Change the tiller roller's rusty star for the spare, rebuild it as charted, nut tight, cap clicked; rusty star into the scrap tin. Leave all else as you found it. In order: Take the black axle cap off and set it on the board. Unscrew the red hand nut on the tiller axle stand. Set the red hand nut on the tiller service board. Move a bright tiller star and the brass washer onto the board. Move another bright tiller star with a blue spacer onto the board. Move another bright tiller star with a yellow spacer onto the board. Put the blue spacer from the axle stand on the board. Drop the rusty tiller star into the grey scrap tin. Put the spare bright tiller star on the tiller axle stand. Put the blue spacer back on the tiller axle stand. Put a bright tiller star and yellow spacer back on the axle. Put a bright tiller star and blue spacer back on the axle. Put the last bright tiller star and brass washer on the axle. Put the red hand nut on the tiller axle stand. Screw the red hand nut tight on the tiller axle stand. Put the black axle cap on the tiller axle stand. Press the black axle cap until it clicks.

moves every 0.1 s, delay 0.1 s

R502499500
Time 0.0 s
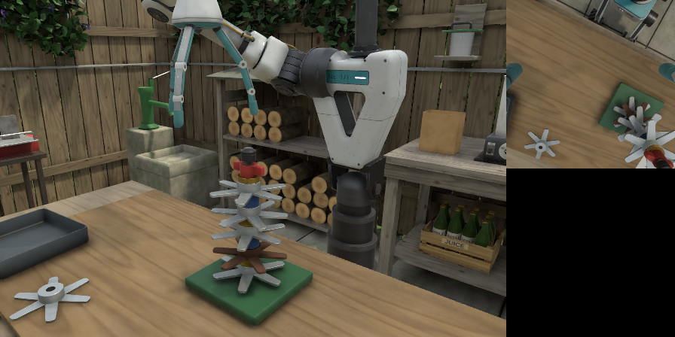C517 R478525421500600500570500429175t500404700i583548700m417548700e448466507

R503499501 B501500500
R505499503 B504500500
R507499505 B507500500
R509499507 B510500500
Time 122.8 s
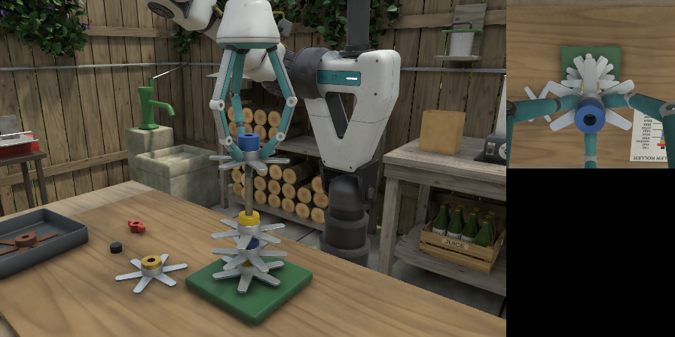C517 R499534383500600500533500406028t500479698i518510698m482510698e459467465

R502505500
R502505500
R502506500
R501506501
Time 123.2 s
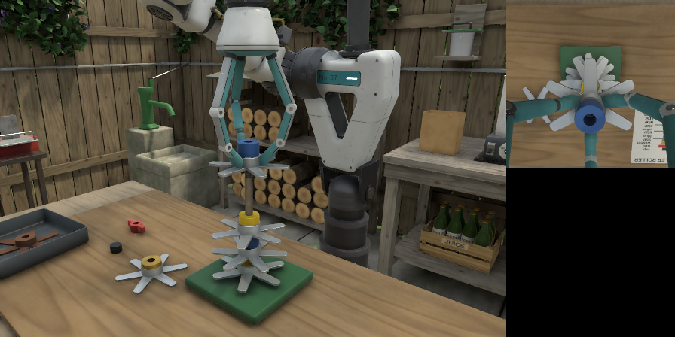C517 R499536383500600500533500406028t500479698i518510698m482510698e458469465

R501506501
R501505501
R502505500
R502505500
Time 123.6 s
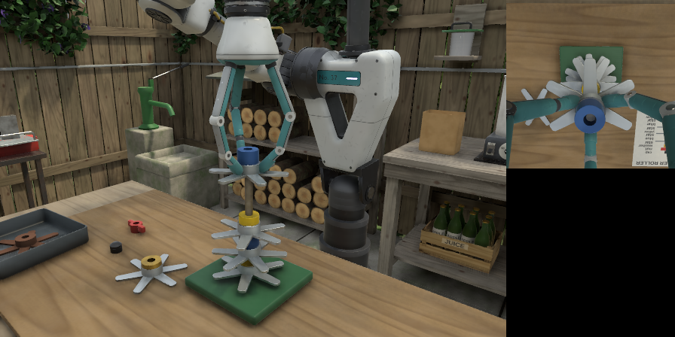C517 R499539383500600500533500406028t500479698i518510698m482510698e457470465

R502503500
hold
hold
R502500500
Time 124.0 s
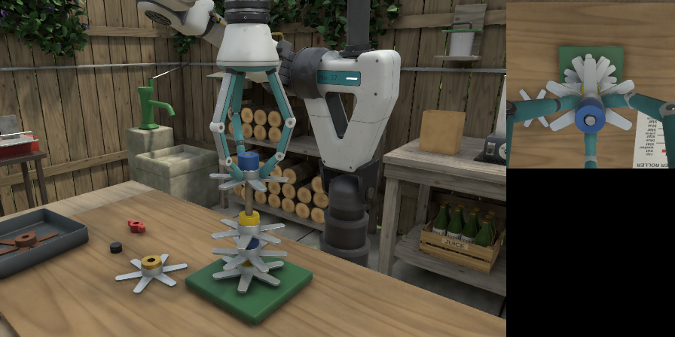C517 R499541383500600500533500406028t500479698i518510698m482510698e457471465

R501510500e499503499
R501521500i477484490e496508499
R501529500e495512497
R502530500e494514497
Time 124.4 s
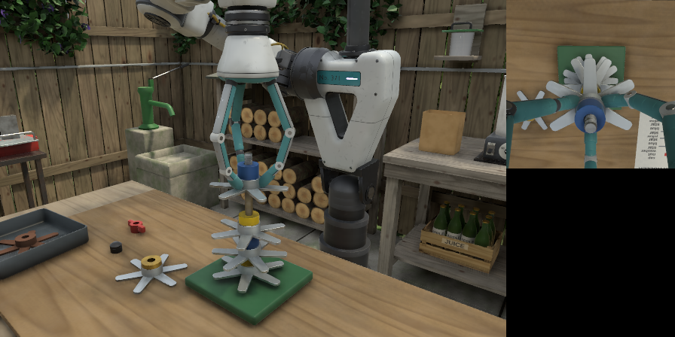C517 R499546383500600500533500406028t500479698i518510698m482510698e457472465

R502524500
R502516501
R502508500
hold
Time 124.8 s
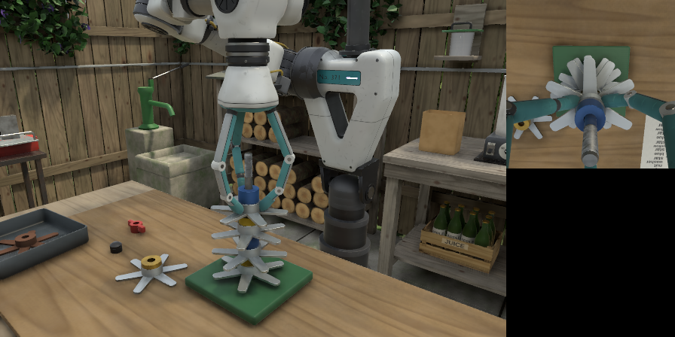C517 R499555383500600500533500406028t500479698i518510698m482510698e455476464

hold
hold
R501499501t500514496i483488493m518489493
R501500501t500505499i494496498m506496498
Rt500499500i501500500m499500500
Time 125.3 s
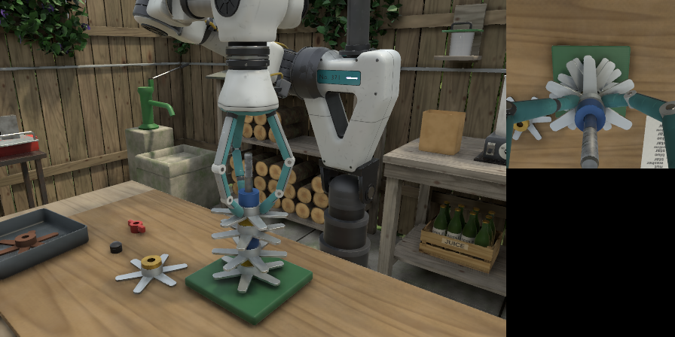C517 R499555383500600500533500406029t500479698i518510698m482510698e455476463

Rt500499500i501501500m499501500
R502499500t500498500i501501500m499501500
R502496500t500498500i502501500m498501500
R502484500t500494500i505503500m495503500
R502469500t500494500i506503500m494503500
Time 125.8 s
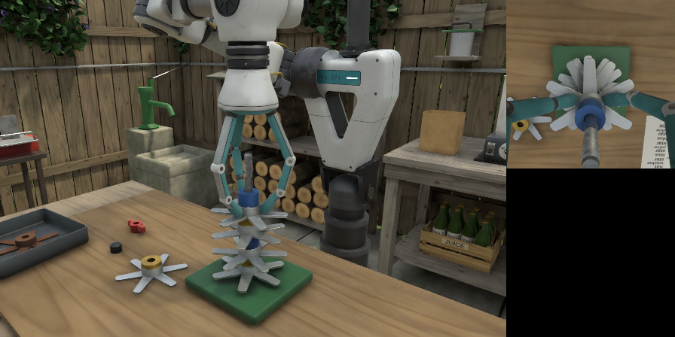C517 R499555383500600500533500406036t500476699i521512699m479512699e455476463

R502452500t500495501i505503501m495503501e508480505
R501443500e510476507
R496445501e509478507
R489454502t500499500m499500500
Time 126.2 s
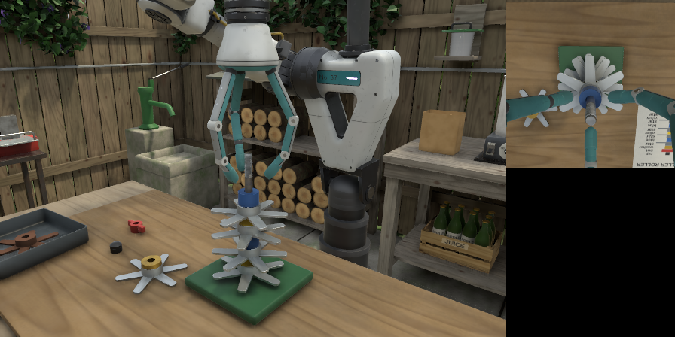C517 R499541383500600500533500406048t500469700i526515699m474515699e457470465

R474470505
R459484507
R447497510
R442506511e477512521
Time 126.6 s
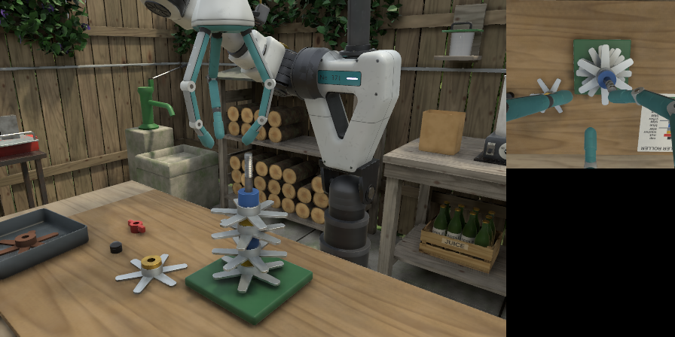C517 R488528385500600500533500406050t500468700i527515700m473516700e456466469

R444518511e476517521
R450530510e477520519
R462544507e478527514
R472553505e481528510
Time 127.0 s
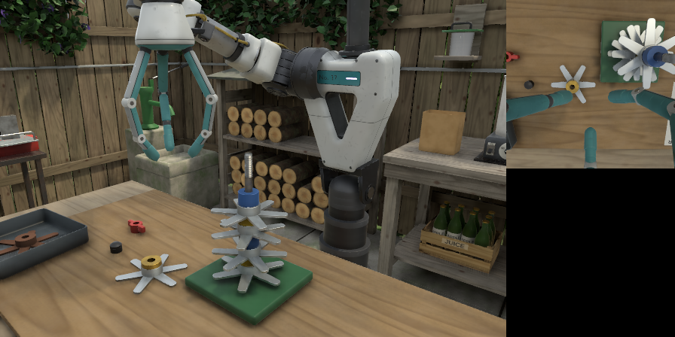C517 R468536389500600500533500406050t500468700i527515700m473516700e448472477

R482559503e484529506
R488562503e486530503
R490562502e487532503
R491561502e489533501
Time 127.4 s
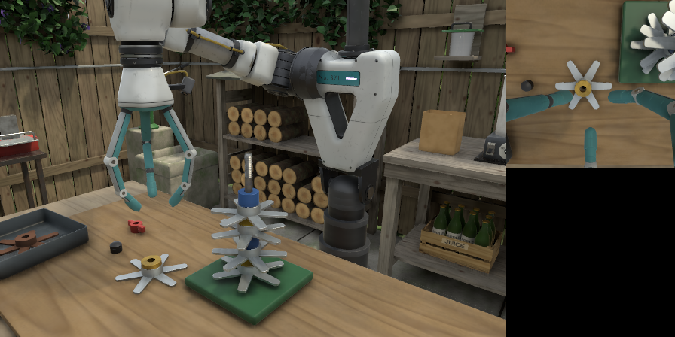C517 R461555390500600500533500406050t500468700i527515700m473516700e442482480

R492555502e491528501
R493545502
R497527501
hold
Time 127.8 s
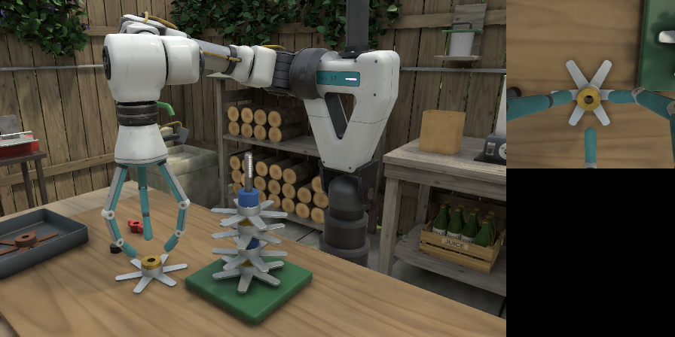C517 R457577391500600500533500406050t500468700i527515700m473516700e438492480

R501501500
hold
hold
R501507501
R501515501
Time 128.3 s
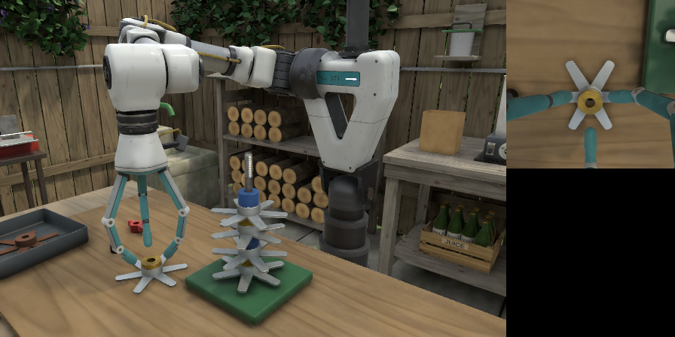C517 R457579391500600500533500406050t500468700i527515700m473516700e438493480

R501521501
R501520501
R501513501
hold
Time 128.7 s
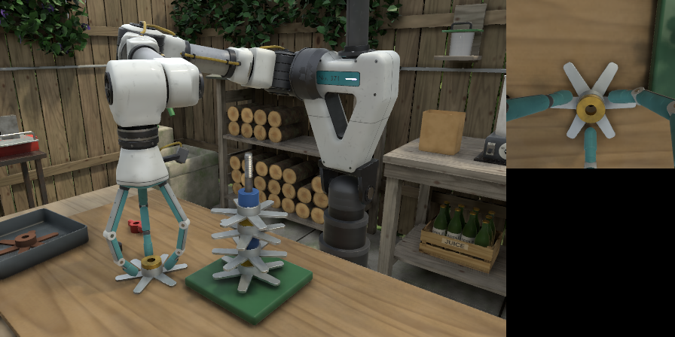C517 R457584391500600500533500406050t500468700i527515700m473516700e437497480

hold
hold
Rt500503500i498498500m503499500
Rt500509500i493496500m507496500
Rt500512500i490494500m510494500
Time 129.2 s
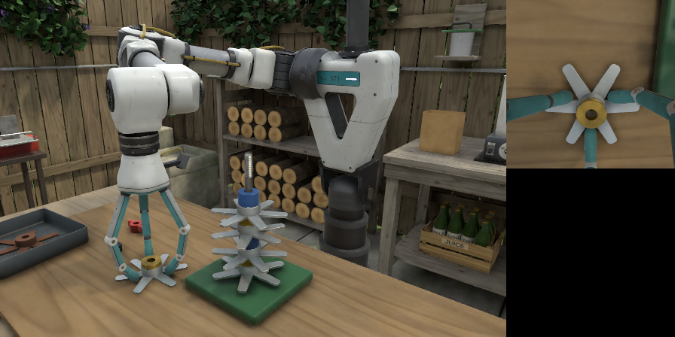C517 R457587392500600500533500406049t500469700i526515700m473515700e437498480

Rt500504499i495498499m504497499
Rt500508497i487493496m512493496
Rt500515494i479488492m520488492
R502496500t500517494i476487491m523487491
R502483500t500514496i481489493m519489493
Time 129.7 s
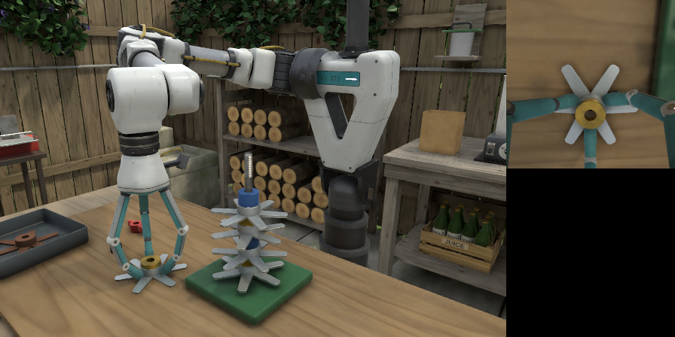C517 R457587391500600500533500406034t500478699i521512699m479512699e437498480

R502467499e503483501
R505450499t500516496i478487492m522487492e505474502
R508439499t500518494i475486490m525486490
R512433498t500520493i472484489m527484489
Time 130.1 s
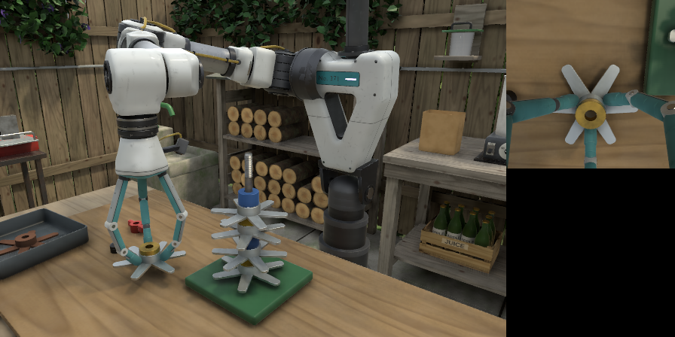C517 R457578391500600500533500406034t500478699i520512699m479512699e438493480

R514433498
R515433497e512471497
R516434497e515468496
R521435497e517469494
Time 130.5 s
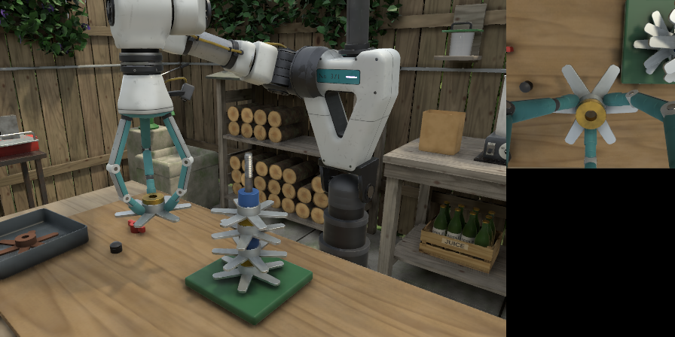C517 R461554390500600500533500406034t500478698i520512699m479512699e441482480

R528440495e519471492
R540451493e521476486
R552466490e523480481
R561482489e524485477
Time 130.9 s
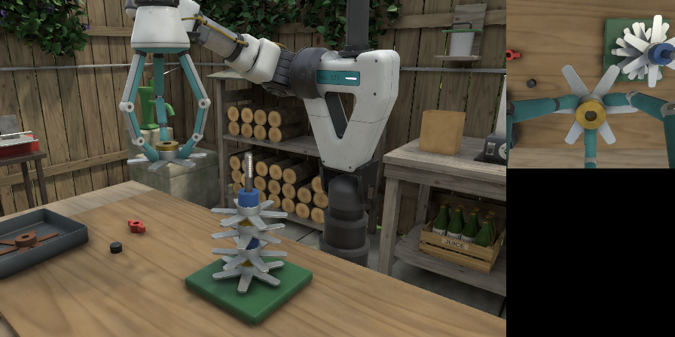C517 R470533389500600500533500406034t500478698i520512699m479512699e448471477

R564493488e523490476
R558500489e521494478
R548501491e518496481
R530500495
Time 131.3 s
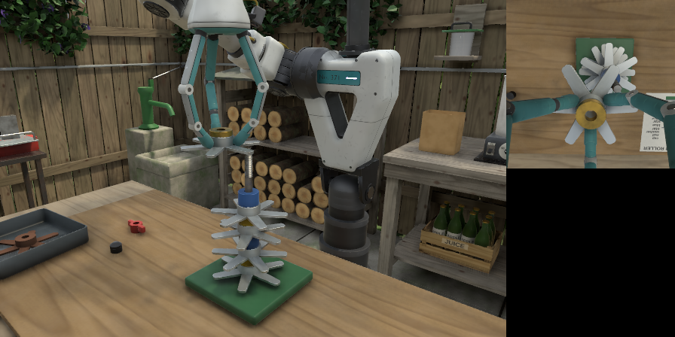C517 R492529385500600500533500406034t500478698i520512699m479512699e457466469

hold
hold
R501499501
hold
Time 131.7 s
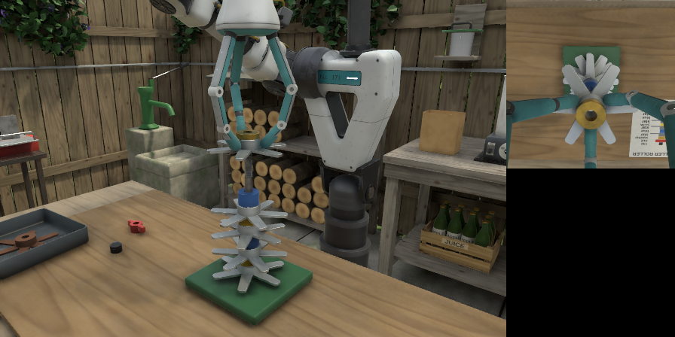C517 R499530383500600500533500406034t500478698i520512699m479512699e460465466

hold
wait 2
R502499501
R503501501
R503503501
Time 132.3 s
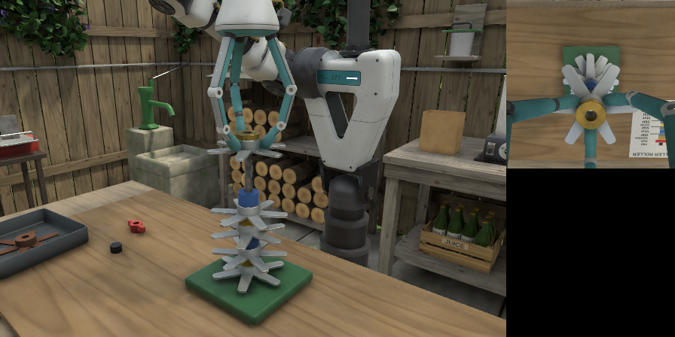C517 R499530384500600500533500406034t500478698i520512699m479512699e460465466

R502505500
R501505500
R502505500
R502505500
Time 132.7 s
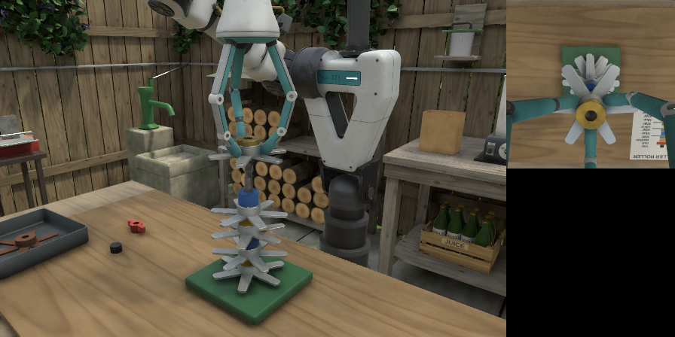C517 R499532384500600500533500406034t500478698i520512699m479512699e459466466

R502505500
R502505500
R501505500
R502505501
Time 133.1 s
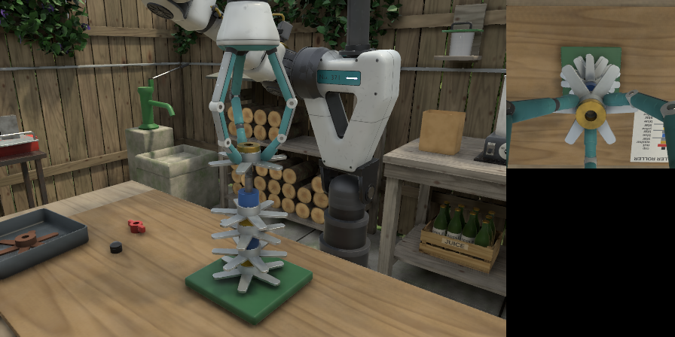C517 R499535384500600500533500406034t500478698i520512699m479512699e459468466

R501505501
R502505500
R501506500
R502506499
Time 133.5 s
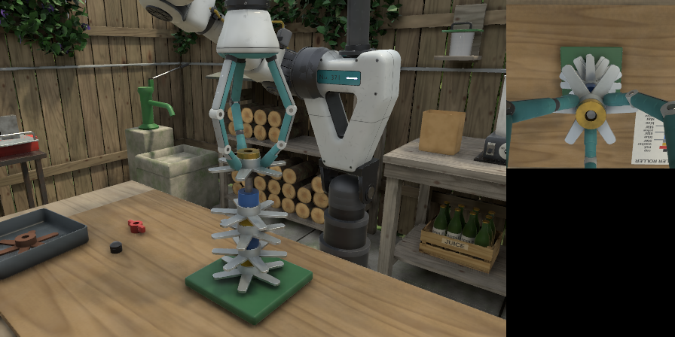C517 R499537384500600500533500406034t500478698i520512699m479512699e458469465

R502505500
R502504500
R502505500
R501505500
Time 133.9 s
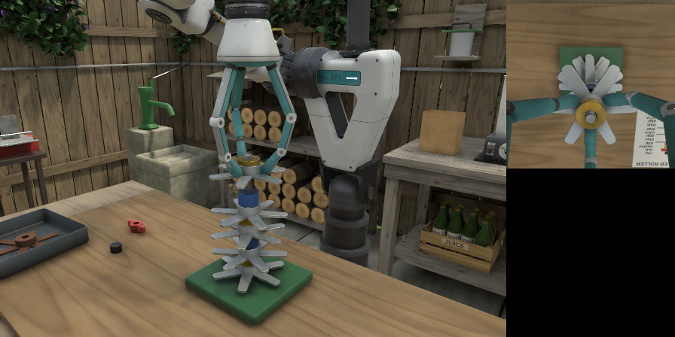C517 R499540384500600500533500406034t500478698i520512699m479512699e457470465

R501505500e499501501
R502505500
R502505500
R502505500
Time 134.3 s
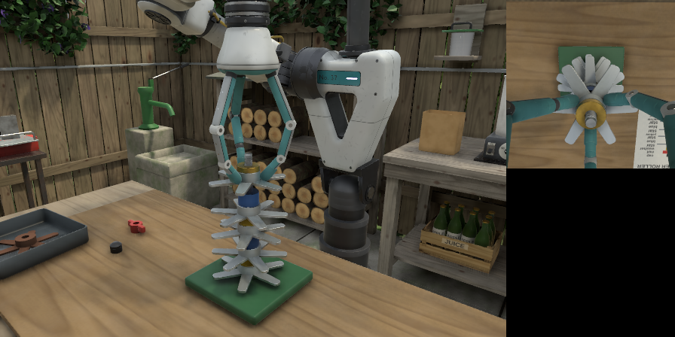C517 R499542384500600500533500406034t500478698i520512699m479512699e457470465

R501505500
R501505501
R502505501
R502503500
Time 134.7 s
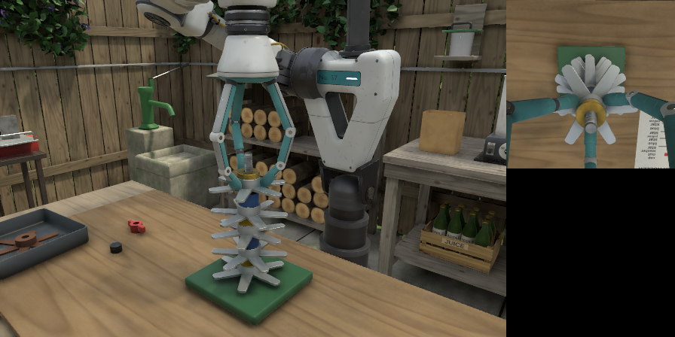C517 R499545384500600500533500406034t500478698i520512699m479512699e457471465

R502501500
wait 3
R502499500t500519494i474485489m526485489
R502500500t500510497i484491494m516491494
Rt500498500i498499499m502499499
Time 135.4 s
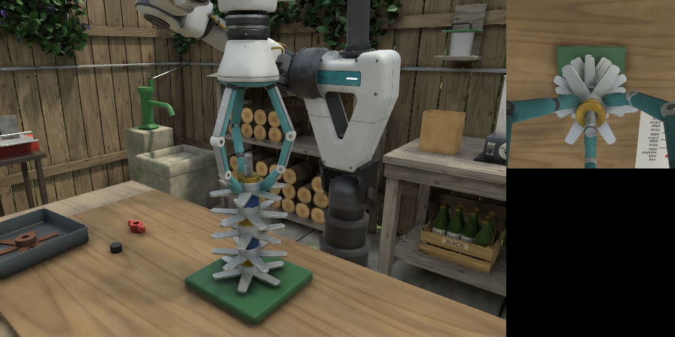C517 R499546383500600500533500406034t500478698i520512699m479512699e456472465

Rt500492501i505503500m495503500
Rt500492501i506504500m494504500
R501496500t500494501i506504500
R501484500t500499500i502501500
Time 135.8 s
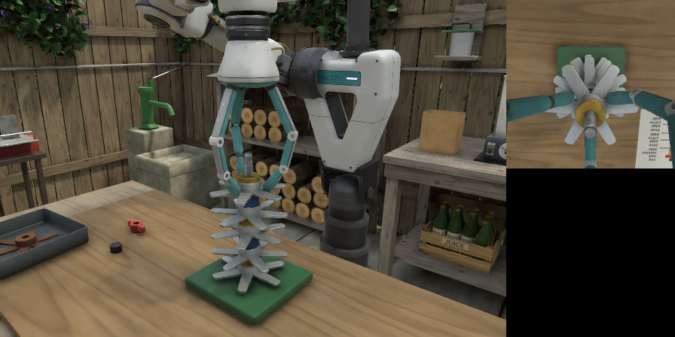C517 R499546383500600500533500406046t500470699i525515699m475514699e456472465

R501470501m500500501
R500458502e506483507
R495455505500499500500m501500500e505482509
R485464513500495500500
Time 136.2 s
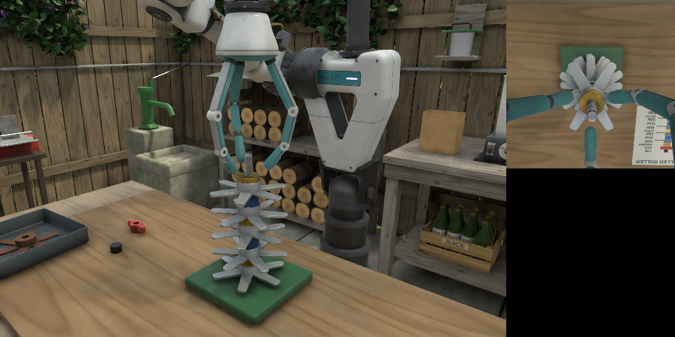C517 R499536384500600500533500406047t500470699i526515699m474515700e458469466

R473479523500490500500
R462492532500486500500
R455501537500484500500e468511539
R453509539501483501500e467516542
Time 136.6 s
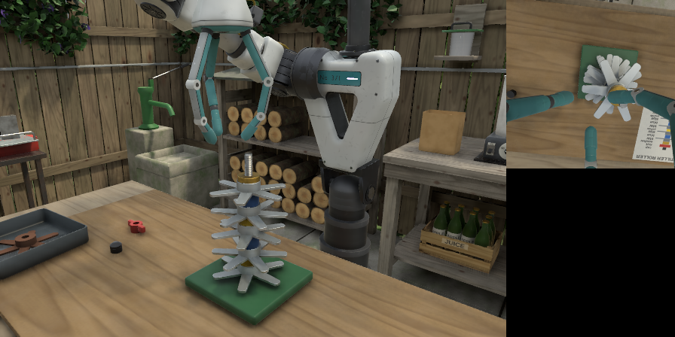C517 R488529392500600499545499411047t500470699i526515699m474515699e453467474

R454515538501482501500e469519542
R457524536501481500500e470525540
R460532533501480500500e472529539
R463539531501480500500e475531537
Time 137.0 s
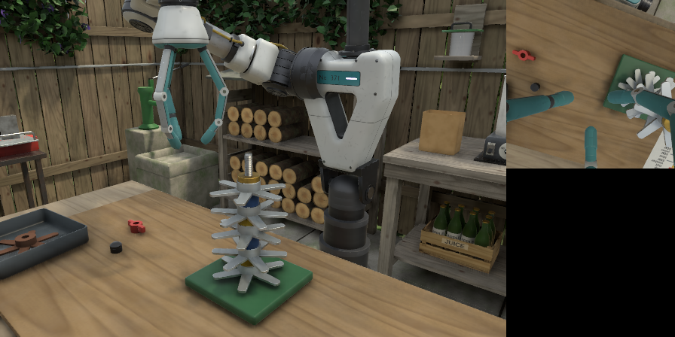C517 R473534404500600500562500421047t500470699i526515699m474515699e441473490

R466544529500480501500
R468547527500480501500
R469548526500480501500
R470548526501480500500
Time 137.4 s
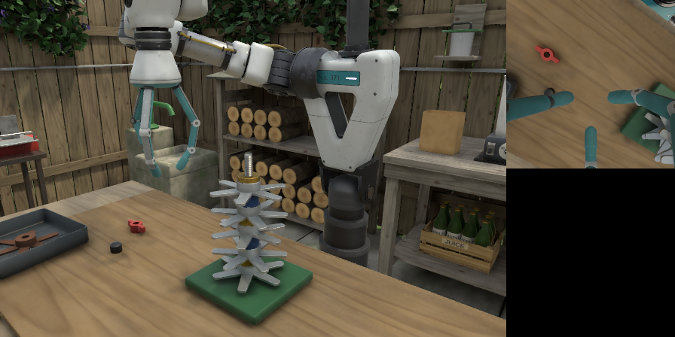C517 R458551416500600500581500442047t500470699i526515699m474515699e433485502

R470547527501480500500e489530533
R469547527500481500500
R470546526500481500500
R473541523500483501500
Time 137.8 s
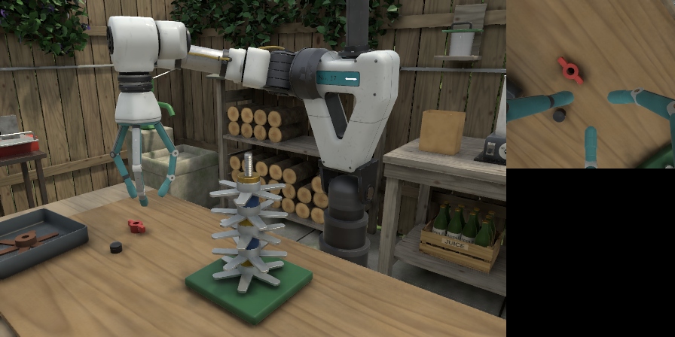C517 R448567425500600500592500461047t500470699i526515699m474515699e428496514

R478534519500486501500
R487520512500491501500
hold
hold
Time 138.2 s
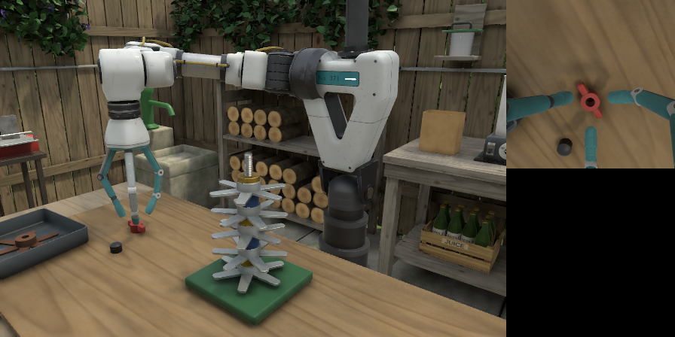C517 R439580432500600500598500478047t500470699i526515699m474515699e427504523

R502499499
hold
hold
hold
R501505500
